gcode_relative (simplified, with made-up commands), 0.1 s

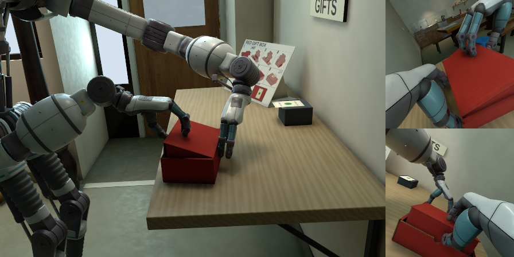R 570 -69 119, 40 13 -91, 91 0 41, 41, tips 22 28 153, 30 86 154, 6 93 154. L 722 -7 53, -18 0 -98, 1 100 0, 92, tips 21 -2 153, 30 -114 155, 6 -114 154. Base. Camera 828 -1035 517, -19 91 -36, 98 18 -7

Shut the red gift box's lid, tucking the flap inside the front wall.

T1 G91 G1 X-6.3 Y1.2 Z-3.6 A-1.0 B-0.4 C-0.4 S33.3
T2 G91 G1 X0.0 Y0.0 Z0.0 A0.0 B0.0 C0.0 S92.0
